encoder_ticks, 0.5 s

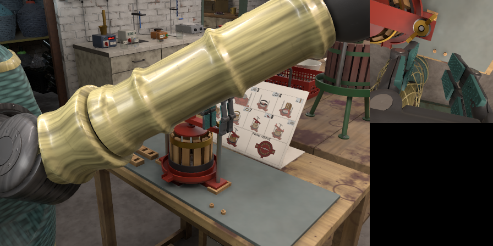R joints 142 52 40 122 -67 -71 65, 609 -271 259, 0 0 -100, -21 -98 0, 50. Torso joints 632. Base. Camera -211 -692 652, 77 50 -39, 55 -84 0
3662,2636,2504,3434,1287,1237,2785,50,632,0,0,2048

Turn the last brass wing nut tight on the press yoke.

3626,2596,2522,3365,1309,1242,2751,50,632,0,0,2048
